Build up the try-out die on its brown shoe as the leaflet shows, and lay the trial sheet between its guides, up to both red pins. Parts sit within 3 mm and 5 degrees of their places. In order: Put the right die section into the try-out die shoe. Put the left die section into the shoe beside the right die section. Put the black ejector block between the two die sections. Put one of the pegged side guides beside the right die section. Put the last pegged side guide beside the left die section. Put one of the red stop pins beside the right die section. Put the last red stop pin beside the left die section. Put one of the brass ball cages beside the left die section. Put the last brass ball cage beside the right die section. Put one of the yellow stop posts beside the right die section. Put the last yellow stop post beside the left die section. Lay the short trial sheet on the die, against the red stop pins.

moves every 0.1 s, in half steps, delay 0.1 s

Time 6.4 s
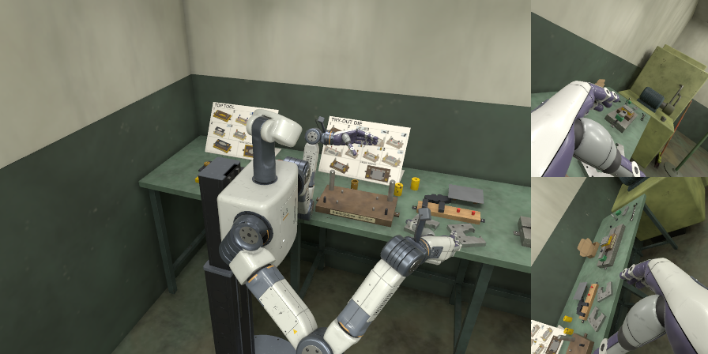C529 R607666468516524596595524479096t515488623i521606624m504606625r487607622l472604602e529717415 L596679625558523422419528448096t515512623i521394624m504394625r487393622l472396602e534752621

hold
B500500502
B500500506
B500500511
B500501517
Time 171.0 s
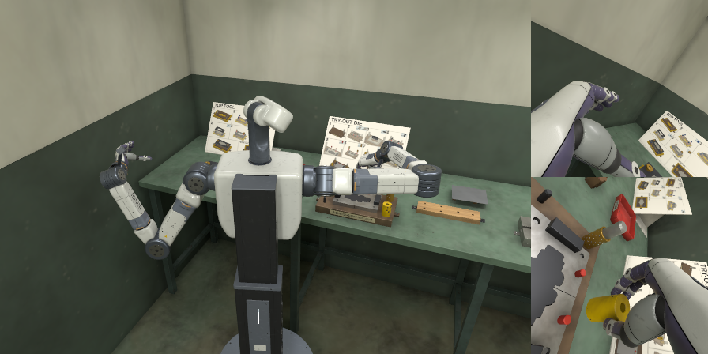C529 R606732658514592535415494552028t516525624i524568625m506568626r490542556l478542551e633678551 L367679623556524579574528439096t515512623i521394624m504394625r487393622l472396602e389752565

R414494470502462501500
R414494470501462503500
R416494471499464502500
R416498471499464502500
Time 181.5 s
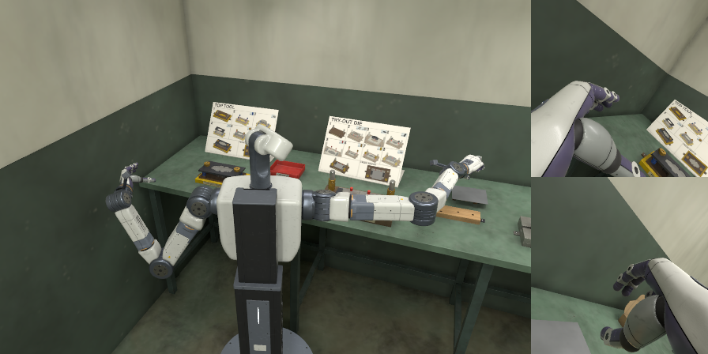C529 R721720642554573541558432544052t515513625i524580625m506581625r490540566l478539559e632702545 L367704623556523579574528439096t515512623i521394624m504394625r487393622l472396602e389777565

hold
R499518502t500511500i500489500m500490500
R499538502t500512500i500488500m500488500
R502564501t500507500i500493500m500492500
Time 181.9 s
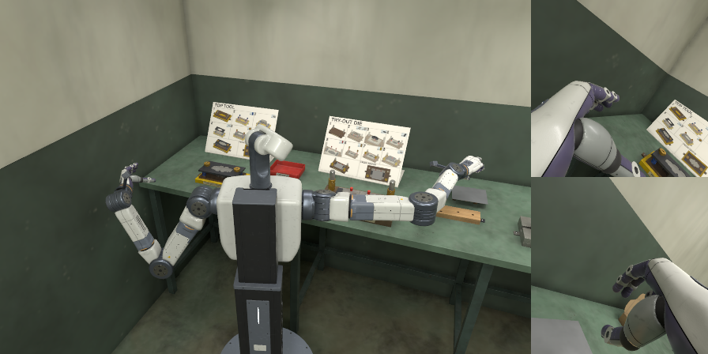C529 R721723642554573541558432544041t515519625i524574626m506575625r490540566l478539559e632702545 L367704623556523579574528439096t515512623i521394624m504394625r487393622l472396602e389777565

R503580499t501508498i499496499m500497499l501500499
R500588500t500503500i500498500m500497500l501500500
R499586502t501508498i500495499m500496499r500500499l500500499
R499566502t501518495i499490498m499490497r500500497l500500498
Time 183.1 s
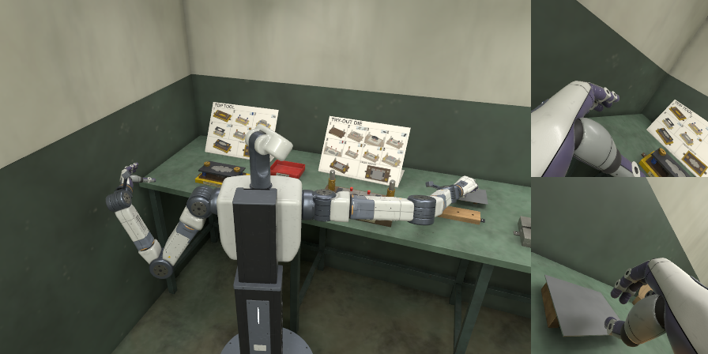C529 R722744642554573541558432544026t515526624i523567625m506567625r490540566l479539560e632706548 L367704623556524579574528439096t515512623i521394624m504394625r487393622l472396602e389777565

R498422499
R500412500
R500414500
R499434502
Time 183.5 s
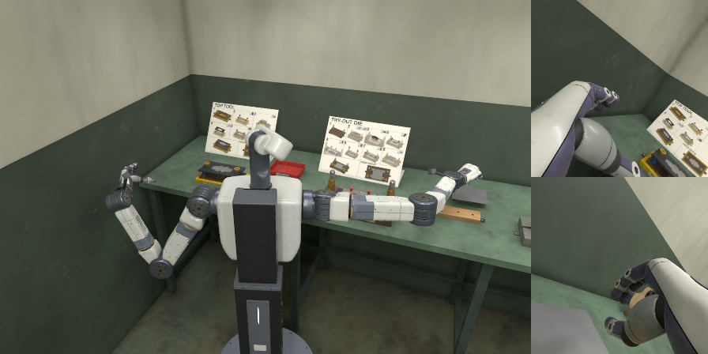C529 R721727642554573541558432544026t515526624i523567625m506567625r490540566l479539560e632703545 L367704623556523580574528439096t515512623i521394624m504394625r487393622l472396602e389777565

R500456500
R503476499
hold
R500500500
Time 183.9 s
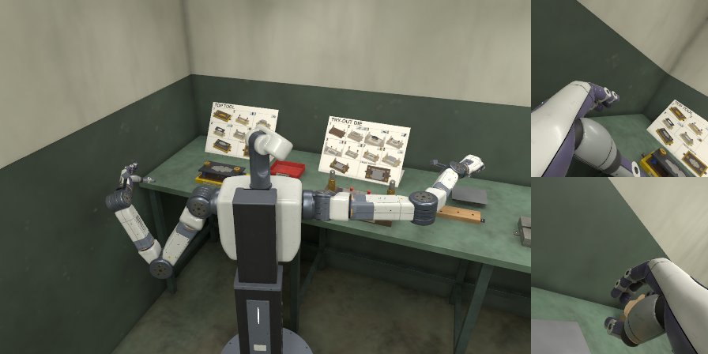C529 R721720642554573541558432545026t515526624i523567625m506567626r490540566l479539560e632702545 L367704623556523579574528439096t515512623i521394624m504394625r487393622l472396602e389777565

hold
B500500499
B500500489
B500500472
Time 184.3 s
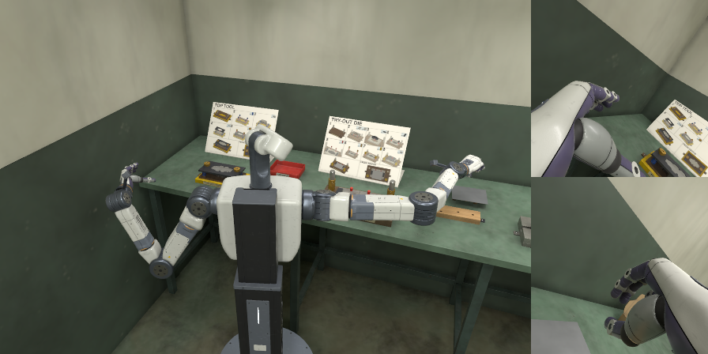C529 R722720640555573541559432544026t515526624i523567625m506567626r490540566l479539560e632702544 L367704625557523579574528439096t515512623i521394624m504394625r487393622l472396602e389777566

B500500455
B500500445
B501500444
B501500454
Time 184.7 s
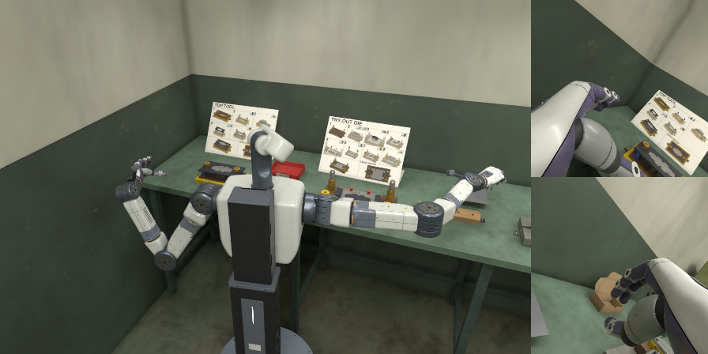C529 R733720609559573533564432536026t515526624i523567625m506567626r490540566l479539560e631702529 L379704640566523571565528430096t515512623i521394624m504394625r487393622l472396602e392777577

B500500469
hold
hold
hold
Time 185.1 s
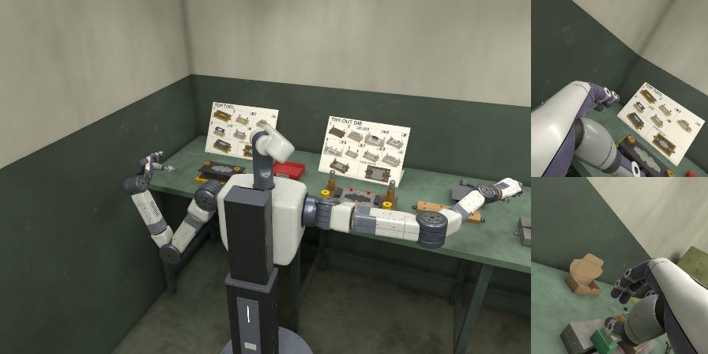C529 R737720591562573529566432531026t515526624i523567625m506567626r490540566l479539560e629702515 L386704648572523566560528425096t515512623i521394624m504394625r487393622l472396602e395777586

hold
hold
hold
R497490512500498500500
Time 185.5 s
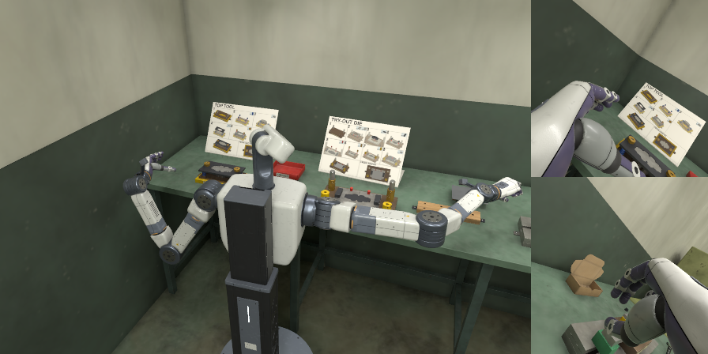C529 R736721592562573529566432531026t515526624i523567625m506567626r490540566l479539560e629702516 L386704648571523566560528425096t515512623i521394624m504394625r487393622l472396602e395777586

R493484529500496500500
R487498555500492500500
R482516579500488500500
R481530592500486500500
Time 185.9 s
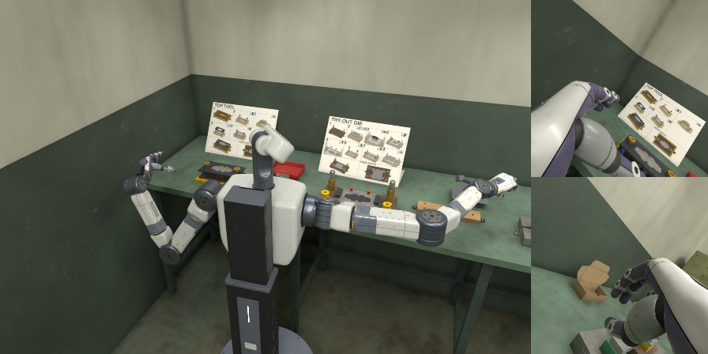C529 R734720600560573532565432534026t515526624i523567625m506567626r490540566l479539560e630703518 L386704648571523566560528425096t515512623i521394624m504394625r487393622l472396602e395777586

R481538593500486500500
R479542593500486500500
R480546591500486500500
R481550587500486500500
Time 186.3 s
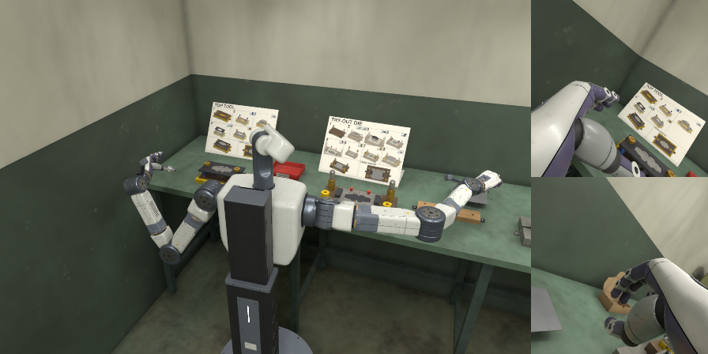C529 R729729623556573538560432542026t515526624i523567625m506567626r490540566l479539560e633708532 L386704648571523566560528425096t515512623i521394624m504394625r487393622l472396602e395777586

R482556583500488500500
R484564573500490500500
R488566558500492500500
R493556534
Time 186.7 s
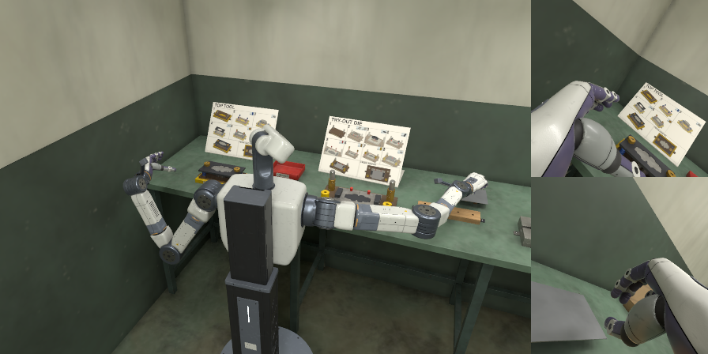C529 R726742638553574542557432546026t515526624i523567625m506567626r490540566l479539560e634715543 L386704648571524566560528425096t515512623i521394624m504394625r487393622l472396602e395777586

R497544514
R499524502
hold
R500500500500498500500
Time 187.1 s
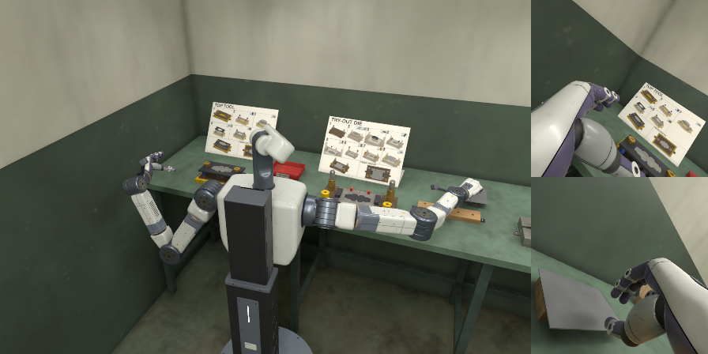C529 R725748640553573543557432546026t515526624i523567625m506567626r490540566l479539560e633719546 L386704648571523566560528425096t515512623i521394624m504394625r487393622l472396602e395777586

hold
R500500500
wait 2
R500498500
R499498502
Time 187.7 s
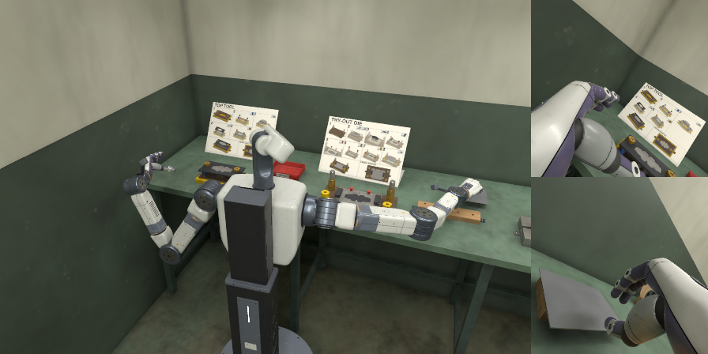C529 R725748640552574543557432547026t515526624i523567625m506567626r490540566l479539560e633719546 L386704648571523566560528425096t515512623i521394624m504394625r487393622l472396602e395777586

hold
hold
hold
R499516502501500498500
R501532503501502498500
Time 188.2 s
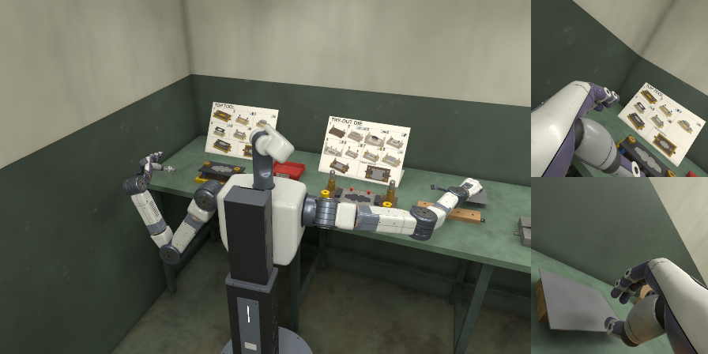C529 R725749640553573543556432547026t515526624i523567625m506567626r490540566l479539560e633720546 L386704648571523566560528425096t515512623i521394624m504394625r487393622l472396602e395777586

R505544504
R512542507
R516534513
R521520517
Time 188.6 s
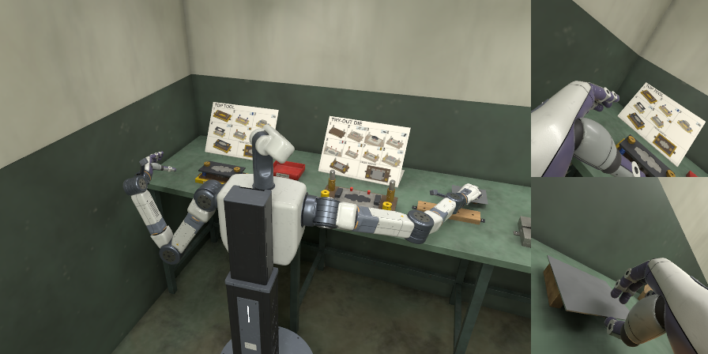C529 R727757641553573543556432546026t515526624i523567625m506567626r490540566l479539560e632725549 L386704648571523566560528425096t515512623i521394624m504394625r487393622l472396602e395777586

R514506514
R504500506
hold
hold
